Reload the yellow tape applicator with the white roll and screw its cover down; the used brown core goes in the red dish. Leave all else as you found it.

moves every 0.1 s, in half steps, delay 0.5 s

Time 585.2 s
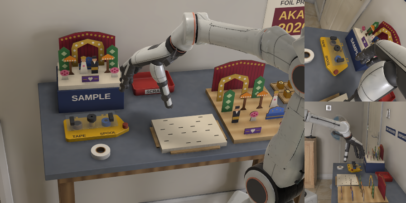C534 R505717579500600500415500553136t521485675i530648677m506649678r482650673l460647646e594633482

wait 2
Ri501500500m501500500r500485502l500497502
Ri503500500m502500500r501441491l502469509
Ri503500500m503500500r502417458l509424494
Rr503432425l510415454
Rr502470436l506448436
Rl501487452
Rr501500492l500500482
Ri501498501r501500497l501501492
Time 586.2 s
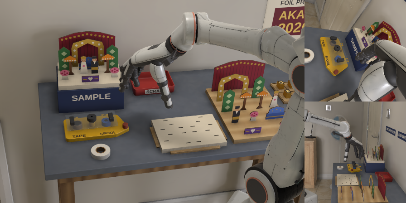C534 R505717579500600500415500553136t521485675i532648677m507649678r483605669l462625654e594633482

R496500501500506500500t500506501i501491501m500494500l501501495
R486500500500518500500t500511502i500486501m500488500
R480500499500528500500t500512501i500489500m500488500
R474498500500532500500t500512500i500490499m500488500
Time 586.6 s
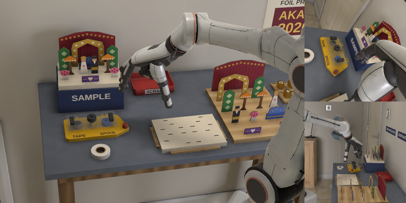C534 R505717579500600500415500553136t521484675i533648677m509649678r485557596l469554590e594633482

R472498500500534500500t500510500i500489500m500488500
R472498500502536500500t500511500i500488500m500488500
R472498500502536500500t500511500i500487500m500488500
R470498500500536500500t500510500i500488500m500488500
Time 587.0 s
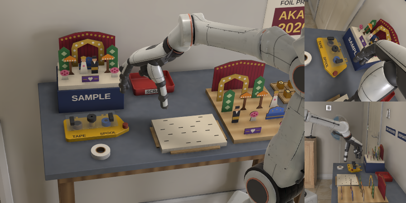C534 R503717579500600500420501561124t521493677i533636678m509640678r486557594l470555585e594633482

R470500500500536500500t500510500i500488500m500488500
R468502500502536500500t500510500i500488500m500488500
R468502500502536500500t500510500i500488500m500488500
R468502500500536500500t500510500i500495500m500488500
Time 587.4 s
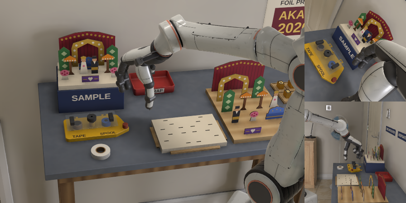C534 R497717579501600500439501579095t522507677i534622678m509625678r486557594l470555585e594633485

R470502500500534502500t500510500i500495500m500495500
R472502500500534502500t500510500m500495500
R474502500500536500500t501511498i499491499m500494498r500501498l500500498
R476504501500536498500t500501500i500499500m500498500r499500500l501500500
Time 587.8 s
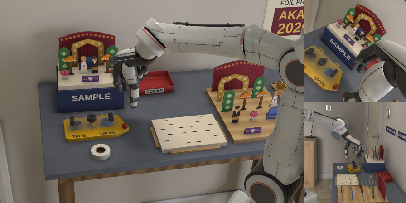C534 R490718579501600500463500593066t521520677i534606678m509609678r486557594l470555585e590633490

R474504500500534498500t500503500i500498500m500498500
R474504500500534500500t499499501i501503501m500502501r500500501l500500501
R474504500500534500500i500502500
R474506500500534500500
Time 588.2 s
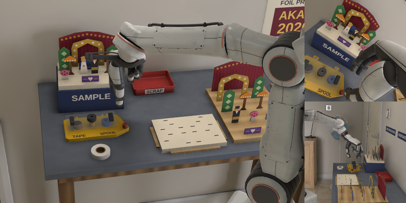C534 R483718579499600500490500599045t522532677i533599678m509599678r486557594l470555585e582633495

R472506500500536500500
R472506500498534500500
R472504502498534498500
R474504502500536498500
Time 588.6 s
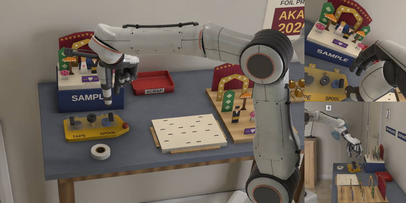C534 R478719580500600500517500598041t522535677i534597678m509598678r486557594l470555585e570635500

R472506500500536500500
R474506500500534500500
R476504499498532500500
R478504499498528500500
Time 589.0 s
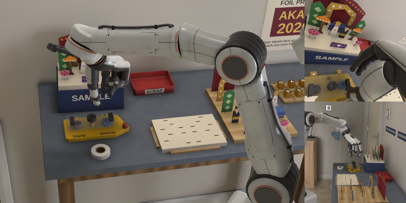C534 R471720580500600500543500590042t521535677i533598678m509598678r486557594l469555585e557639505

R488504500500516500500
R496502501500506500500
hold
hold
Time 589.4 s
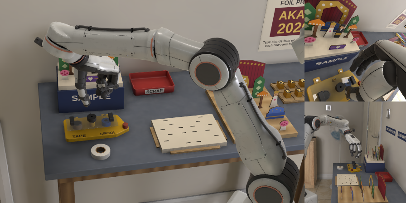C534 R465722580500600501566499575042t521535677i533598678m509598678r486557594l469555585e543647510

hold
hold
hold
R504494501
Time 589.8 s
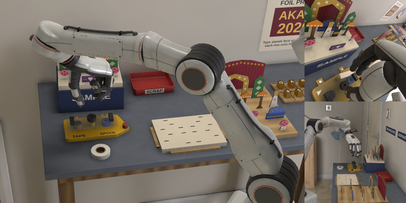C534 R462722580500600500574499567042t521535677i533598678m509598678r486557594l469555585e536652513

hold
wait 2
R502514498
R503530495
R503548494
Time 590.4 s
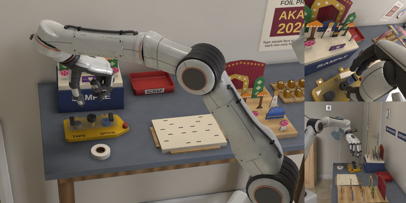C534 R462722580500600500574500567042t521535677i533598678m509598678r486557594l469555585e536652513

R501560492
R501556496
R502544498500500502500
R502528500
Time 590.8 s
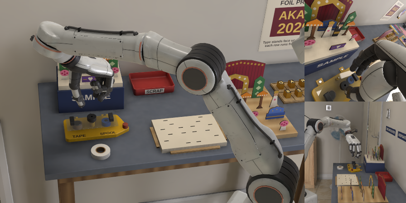C534 R462724580500600500574500567042t521535677i533598678m509598678r486557594l469555585e536652513

R504518499
hold
hold
R502502500
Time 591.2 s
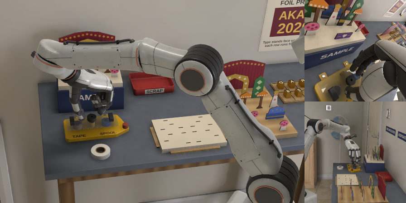C534 R462736579500600500574500567042t521535677i533598678m509598678r486557594l469555585e535653513

hold
Rt500504500i500498500m500497500
R504498501t500506500i500495500m500495500
R506496501
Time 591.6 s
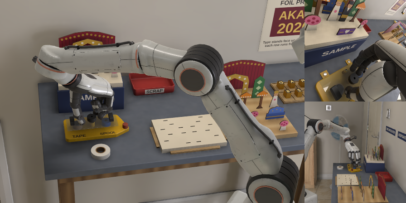C534 R462740578499600500574500567042t521535677i533598678m509598678r486557594l469555585e535653513

R506496501t500506500i500495500m500495500
R504496499t500505500i500495500m500495500
Rt500504500i500495500m500495500
Rt500505500i500495500m500495500
Rt500500499i500495500m501500500
R502498500500498500500t500506498i500498499m500497498
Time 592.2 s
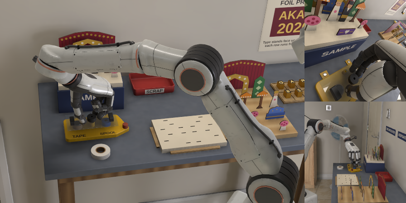C534 R463739579499600500574500567033t521540677i533594678m509594678r486557594l469555585e535653513

R502498500500486500500t501520494i499492497m500491496r500501497l501501497
R502498500500470500500t503531489i498487495m499485494r500500496l501501496
R502496500500454500500t502525492i498490497m499488496r500500496
R504496499500440500500t501525491i498489496m499488495r500500496l501501496
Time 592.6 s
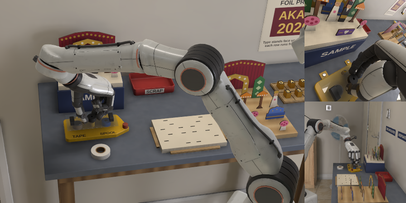C534 R463739579500600500574500567024t522544677i533589678m509589678r486557594l469555585e536653513

R504496499500434502500t501528490i498488496m500486494r500500496
R504496501500434502500t502532488i498486495m500485493r500500496l501501497
R504494501500432502500t502533488i498485495m500484493r499501496l500501497
R502494502502434502500r499501496l500501497
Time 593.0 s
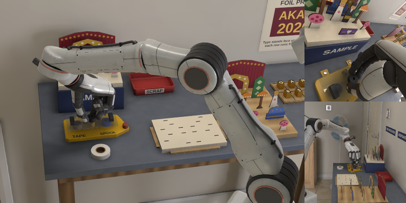C534 R463739578500600500566500575020t522546676i534587677m509588677r486558591l470556582e538651511

R502494502503444504500i497486495r500501496l500501497
R502494502501458504500r500501497l500501497
R502496502500476502500
Rr499502498
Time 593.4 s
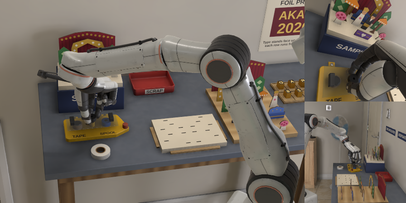C534 R463739578501600499524501597020t523546676i534586677m509588677r486557586l470557578e551642507

hold
hold
R502494502t500517495i499493498m500492497
R497494496t500501500i500499500m500499500r500499500
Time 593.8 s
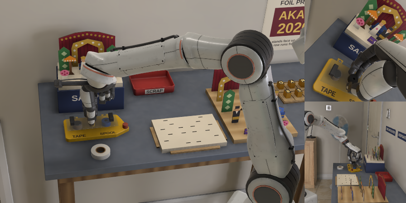C534 R463739578500600499482501598019t523546676i534586677m509588677r486558582l469559574e561638504

R478494473t500499500i500501500m500501500
R458494457t500499500i500501500m500501500
R462496501500498500500t500497500i500503500m500497498
R484500559t500497500i500502500
R520500560t500497500m500498499r500500502l500499502
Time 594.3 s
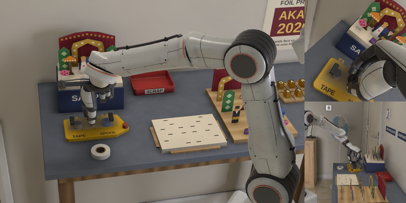C534 R463739578500600500479500598020t522546677i534586677m509588678r486560580l469559573e562638504

R550500525i500502500r501497504
R562498512t496499500r500499508l501496504
R567500515t488500500l501497504
R564504479t482505499r500500502
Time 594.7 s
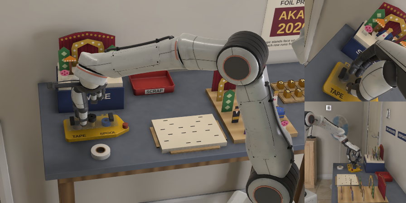C534 R456738578500600500478500598025t522544677i534588677m509592678r486559580l469559573e558639504

R544504437t485515497r500500501l501501502
R494500440t497504499r500500502l501501504
R451500470t501501500r500500503
R424500474t504499500i501492499r500500503
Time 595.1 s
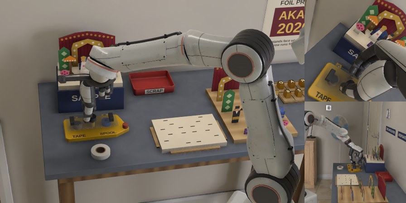C534 R464738583499600500478500598039t537531678i534590677m509591678r486557587l469556576e561638505

R426502474t503499500i500485498l500500501
R448502517i499488498
R481504565i500498499m500486496
R520498560i500502500l500500501
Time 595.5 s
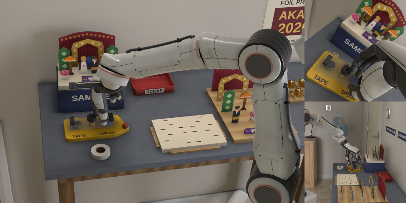C534 R470738576499600501480499598032t518542676i533601679m509591678r486557589l470556581e569635501

R550498523i500504501m499500500r500500501
R562498514m500502501l501500501
R565500517t488503500
R560502480t487512498
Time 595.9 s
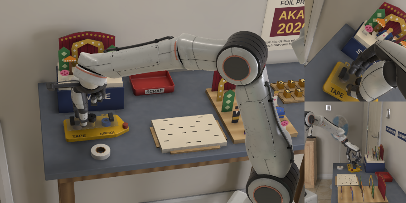C534 R456738578501600500479500598027t521541676i534587677m509592678r486557592l470556582e558639504

R540500436t492515498
R494498438t499504499r500500501l500500501
R451500468t502499500
R424502474i500491498
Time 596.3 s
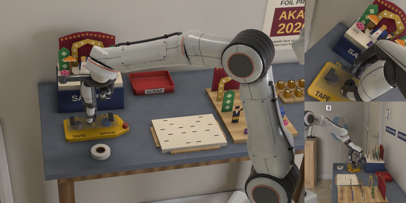C534 R465738583500600500479500598041t530528678i534591678m509591678r486557592l470556583e561638505

R428502476i500485497
R450502517i499489498m501491498
R481504565i500499500m500486496
R520500560i500502500
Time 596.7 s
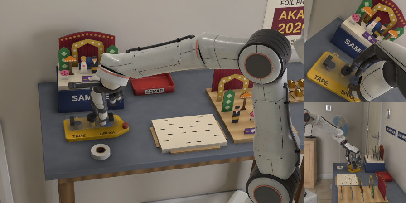C534 R469738576499600501480499598032t518544676i533602680m509592678r486557593l470556584e569635501

R550498523i500503501m499500500
R562498514m500502501
R565500517t488502500
R562502481t487511498
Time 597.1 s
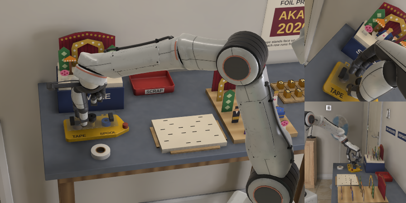C534 R456738578501600500479500598027t521542676i534588677m509592678r486557593l470556584e558639504

R542500436t492515498
R493498436t499504499
R449500469t502499500
R424502476i501492498
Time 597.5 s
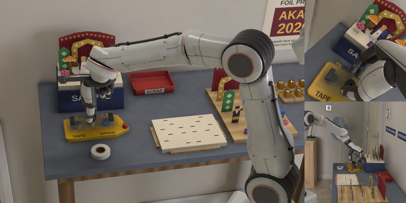C534 R464738583500600500479500598041t530529678i534591678m509591678r486557593l470556584e561638505

R428502476i500485497
R448502517t501499500i499489497
R481504565i500499499m500486496
R520500558i500503500m500495498
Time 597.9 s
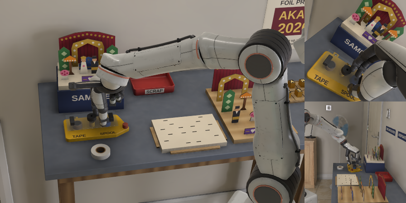C534 R469738576499600501480499598032t518544676i533602680m509591678r486557593l470556584e569635501

R549498521i500503501m499500500
R562498514m500502501
R567500517t488502500
R562502481t487512498
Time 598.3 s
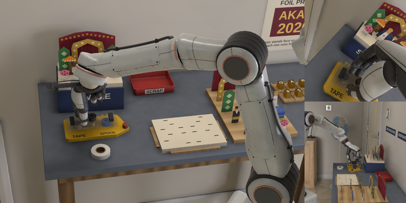C534 R456738578501600500479500598028t521541676i533588677m509593678r486557593l470556584e558639504

R540500436t492515498
R492498439t500503499
R449500469t502499500
R424502474
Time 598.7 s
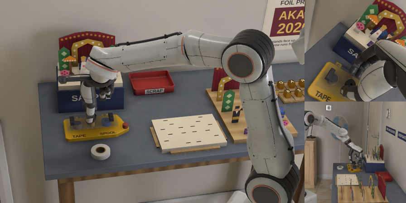C534 R465738583500600500479500598042t529528678i534591678m509591678r486557593l470556584e561638505

R428502474t502498501i500486498
R450502517i499489498m500491498
R481504565i500499500m500486496
R520500560
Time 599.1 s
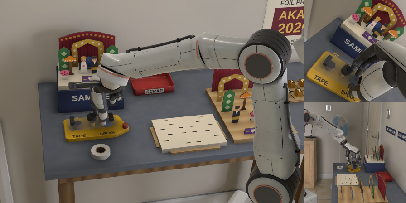C534 R469738576499600501480499598032t519544676i533601680m509592678r486557593l470556584e569635501

R550498525i500503501m500500499
R562498514t497502499m500502500
R567500517t488503499i500501500m500502501
R560502480t487512498
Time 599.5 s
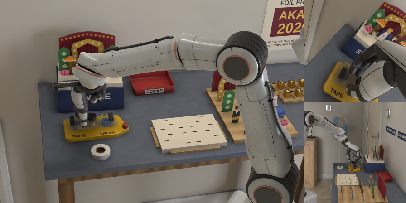C534 R456738578501600500479500598028t521541677i533588678m509592678r486557593l470556584e558639504

R539500434t493514497
R493498436t499503499
R451498470t502499500
R422500476i501494499
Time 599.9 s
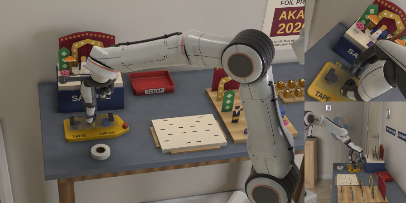C534 R464738583500600500479500598042t530528679i533591678m509591677r486557593l470556584e561638505

R418500473i502488498
R442500516i500487497
R477502564i500497499m501486496
R520500560i500502500m500495498
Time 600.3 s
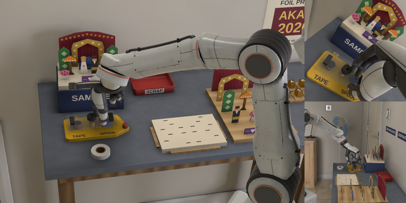C534 R470738576500600501480499598030t518544676i531598679m509592678r486557594l470556584e569635501

R547498518i500503501m500499500
R544496482m500501501
R530496468t488498500
R519496475t485496501
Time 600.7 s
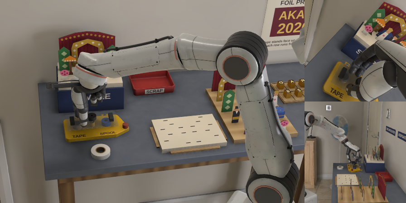C534 R456738578501600500479500598028t521542676i534589677m509593678r486557594l470556584e558639504

Rt490499500
Rt499500500
R502500498t502501500
Rt504504500i500497500m500496500
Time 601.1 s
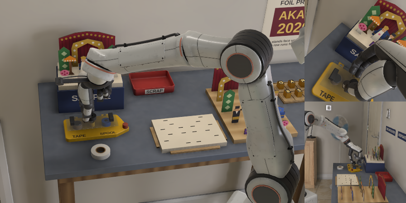C534 R462738580499600500479500598027t531543676i534591678m509591678r486557594l470556584e560638505

Rt502506500i500495500m500494500
Ri500494500m500499500
Rt500501500i500499500
Rt501506498i499497498m499494497r500500499l500500499
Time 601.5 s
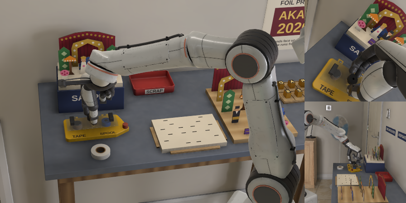C534 R463738578500600500478500598029t518541677i534591678m509591678r486557594l470556584e563637504

Rt501512497i499494498m499491497r500500496l500500496
R502498500500498500500t501512497i499493498l501501496
R502498500500484500500t501513496i499493498m500491497r500500496l501501496
R504496499500468502500t501511497i499494498m500492497r500500496l501501497
R504496497500456502500t501512496r500500496l501501497
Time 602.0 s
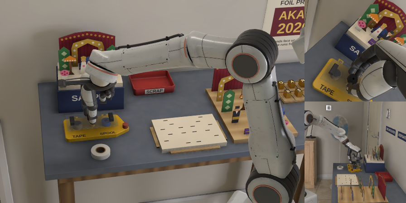C534 R463738578500600500478500598023t521545677i534589679m509590679r486557593l470556584e563637504

R502496498500450500500t499513496i499492498m500492497r499501496l500501497
R502496498498446500500t498515496m500492497r499501496l500501497
R502494498498452502500t496515495i498490497m500492497r500501496l500501497
R501494496501458504500t493515495r500501496l500501497
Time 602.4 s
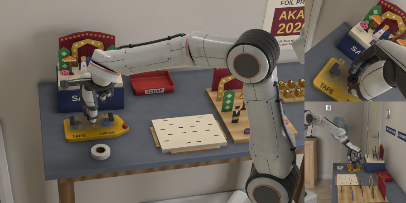C534 R463738578500600500470500595020t522546676i534587678m509588678r486557589l470557580e564637503

R499494496500460502500t491514495i498489497l500501497
R499492496498460502500t489514495r499502498
R499492494498460502500
R502496498498462502500t500515496i498491497r499502499
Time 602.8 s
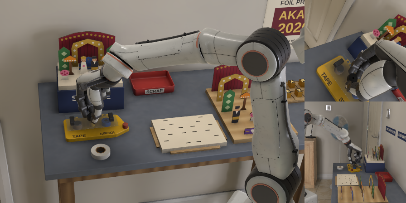C534 R464738578501600500438501578019t528547676i534589678m508586678r486558584l469558575e569636503

R502498500498462500500
R504498499498460500500
R504498499498458502500
R502498498498458502500t504515496m500490496
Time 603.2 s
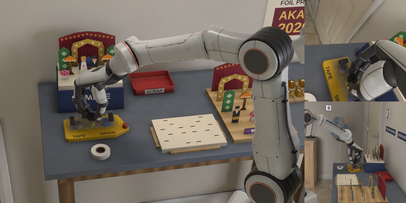C534 R464737578500600500418500557020t518547676i534587678m508588678r486560580l469560572e571635504

R502498500500470502500
hold
R502498498
hold
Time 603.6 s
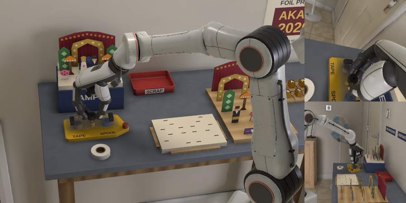C534 R464737578500600500405500530020t517547676i534587678m509588679r485561579l469560572e569636507

R502496498t504516496
R502488498
R501478496
R493474481500498498500t502514496m500493498
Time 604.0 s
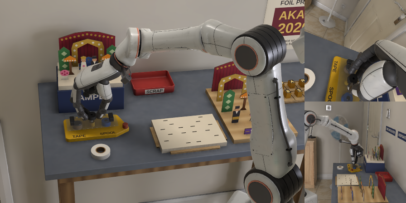C534 R464737578499600501401499513020t519546676i534587678m508588678r485561579l469560572e568637511

R481476462500496498500
R469484440500494500500
R461492423500494500500
R456500415500494500500
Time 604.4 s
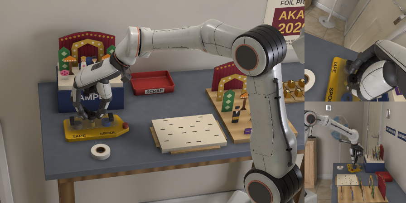C534 R464736578499600500401499513020t521546676i535588678m508587678r485561579l469560572e568637511

R456506417500494502500t501516495i497490497m500492497
R464526428498494502500
R475548447498496500500
R486560472498496500500
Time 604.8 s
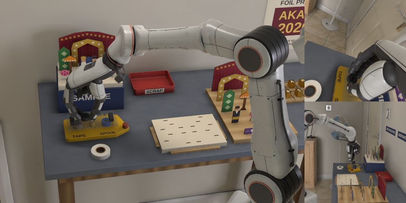C534 R458732568500600500400500510020t521546676i535588678m508587678r485561579l469560572e568636508

R497554492
R502538502
R502526502
R502510502
